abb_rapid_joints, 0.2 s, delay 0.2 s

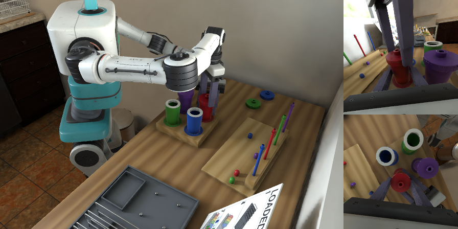R joints 100 34 -98 96 -82 87 -129, 478 -149 981, 0 0 -100, -17 99 0, 67. L joints 59 2 -64 43 -55 74 -93, 475 -154 924, -36 -88 -31, -93 38 0, 55. Torso joints 385. Base. Camera 194 -978 1578, 13 77 -62, 99 -16 1
T_ROB_R: MoveAbsJ [99.6,34.5,-97.6,95.7,-82.2,87.1,-129.4], vmax, fine, tool0;
T_ROB_R: g_MoveTo 67.4;
T_ROB_L: MoveAbsJ [58.9,2.2,-64.0,43.2,-55.3,74.4,-92.8], vmax, fine, tool0;
T_ROB_L: g_MoveTo 55.3;
Set_torso [385.4];
Set_base [0.0,0.0,0.0];

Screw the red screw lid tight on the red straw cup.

T_ROB_R: MoveAbsJ [101.3,34.3,-99.6,95.7,-80.9,85.9,-109.1], vmax, fine, tool0;
T_ROB_R: g_MoveTo 57.4;
T_ROB_L: MoveAbsJ [59.0,2.2,-63.9,43.4,-55.3,74.3,-92.6], vmax, fine, tool0;
T_ROB_L: g_MoveTo 45.4;
Set_torso [384.1];
